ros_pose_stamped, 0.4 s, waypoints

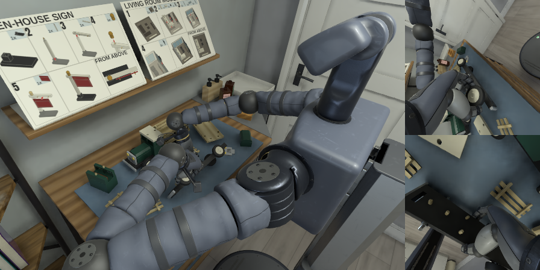R 430 8 70, -90 -5 -43, 44 -5 -90, 65, tips 15 7 124, 23 87 125, 6 87 125, -10 42 56, -22 42 51. L 373 142 174, 34 4 -94, 8 99 7, 47, tips 15 -15 124, 23 -78 125, 6 -77 125, -10 -42 56, -22 -42 51. Base. Camera -21 541 820, 49 -60 -63, -75 -66 5
right_pose: {position: {x: 0.4300, y: 0.0078, z: 0.0697}, orientation: {x: -0.605, y: -0.592, z: 0.402, w: 0.349}}
right_gripper: {position: 0.0653}
right_thumb: {thumb_x: 0.0148, thumb_y: 0.0066, thumb_z: 0.1244}
right_index: {index_x: 0.0232, index_y: 0.0867, index_z: 0.1251}
right_middle: {middle_x: 0.0061, middle_y: 0.0869, middle_z: 0.1247}
right_ring: {ring_x: -0.0100, ring_y: 0.0422, ring_z: 0.0562}
right_little: {little_x: -0.0218, little_y: 0.0417, little_z: 0.0509}
left_pose: {position: {x: 0.3730, y: 0.1424, z: 0.1744}, orientation: {x: 0.046, y: 0.983, z: 0.030, w: 0.174}}
left_gripper: {position: 0.0474}
left_thumb: {thumb_x: 0.0151, thumb_y: -0.0151, thumb_z: 0.1243}
left_index: {index_x: 0.0234, index_y: -0.0776, index_z: 0.1254}
left_middle: {middle_x: 0.0064, middle_y: -0.0774, middle_z: 0.1250}
left_ring: {ring_x: -0.0101, ring_y: -0.0422, ring_z: 0.0559}
left_little: {little_x: -0.0221, little_y: -0.0422, little_z: 0.0508}
base: {forward: 0.0000, left: 0.0000, turn_left: 0.000}

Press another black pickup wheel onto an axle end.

right_pose: {position: {x: 0.4302, y: 0.0078, z: 0.0676}, orientation: {x: -0.606, y: -0.592, z: 0.401, w: 0.347}}
right_gripper: {position: 0.0505}
right_thumb: {thumb_x: 0.0192, thumb_y: 0.0564, thumb_z: 0.1104}
right_index: {index_x: 0.0215, index_y: 0.0591, index_z: 0.1211}
right_middle: {middle_x: 0.0056, middle_y: 0.0623, middle_z: 0.1189}
right_ring: {ring_x: -0.0102, ring_y: 0.0424, ring_z: 0.0560}
right_little: {little_x: -0.0210, little_y: 0.0404, little_z: 0.0519}
left_pose: {position: {x: 0.3783, y: 0.1138, z: 0.1444}, orientation: {x: 0.137, y: 0.968, z: 0.013, w: 0.208}}
left_gripper: {position: 0.0327}
left_thumb: {thumb_x: 0.0194, thumb_y: -0.0617, thumb_z: 0.1063}
left_index: {index_x: 0.0208, index_y: -0.0508, index_z: 0.1184}
left_middle: {middle_x: 0.0050, middle_y: -0.0526, middle_z: 0.1159}
left_ring: {ring_x: -0.0102, ring_y: -0.0424, ring_z: 0.0558}
left_little: {little_x: -0.0217, little_y: -0.0422, little_z: 0.0507}
base: {forward: 0.0001, left: 0.0000, turn_left: 0.001}
